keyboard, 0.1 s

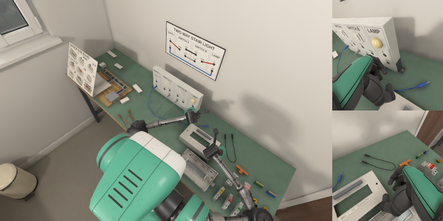R 301 971 438, -18 86 48, 96 25 -10, 14, tips 18 27 107, 17 68 108, 6 44 74, -10 40 66, -21 39 59. L 224 1017 695, 34 94 7, 17 2 -99, 14, tips 17 -26 107, 17 -67 108, 6 -43 74, -10 -40 66, -22 -39 60. Base. Camera 1146, 2 80 59, 100 -2 0

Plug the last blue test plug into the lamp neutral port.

L> d21 f13 k1 j1
